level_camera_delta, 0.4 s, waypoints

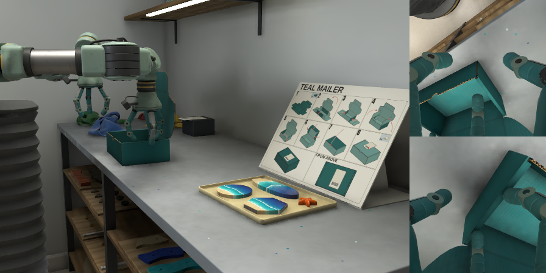R -184 240 1327, 0 100 2, -40 -2 91, 72, tips 0 -44 146, 39 21 146, -38 21 146. L -417 180 1539, 1 100 0, -40 0 92, 71, tips 0 44 147, 38 -22 147, -37 -22 147. Base. Camera 330, 0 18 98, 100 0 0

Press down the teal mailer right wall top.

R501485499498500499499t500500500i498502502m500501502 L502501501500500500501t500500500i501499500m500500500 B500500500
